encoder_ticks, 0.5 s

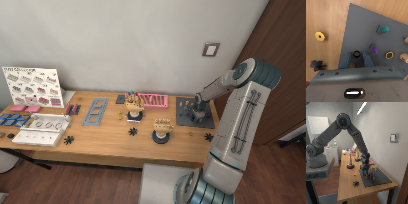R joints 25 50 20 108 -34 28 -92, 537 -80 24, 0 0 -100, 93 36 0, 36. Torso joints 555. Base. Camera 1 158 785, 66 7 -75, 10 -99 0
2335,2617,2276,3280,1658,2362,1003,36,555,0,0,2048

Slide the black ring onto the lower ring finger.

2333,2621,2273,3279,1656,2358,1004,36,555,0,0,2048
